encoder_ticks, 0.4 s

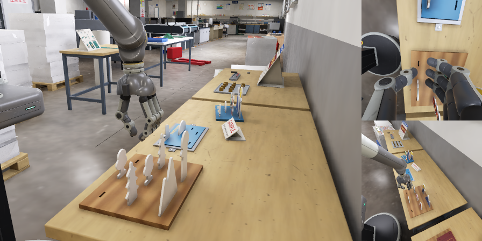R joints -23 20 3 121 -15 42 15, 486 194 113, 7 0 -100, 100 5 7, 19, tips 0 -22 176, 30 21 178, 0 20 178, -30 21 178. Torso joints 750. Camera 901 -547 439, -34 88 -33, 93 36 2
1784,2272,2077,3420,1878,2522,2221,19,0,-22,176,30,21,178,0,20,178,-30,21,178,750

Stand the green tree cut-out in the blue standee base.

1888,2224,2061,3469,1901,2527,2086,20,0,-22,176,30,21,178,0,20,178,-30,21,178,750
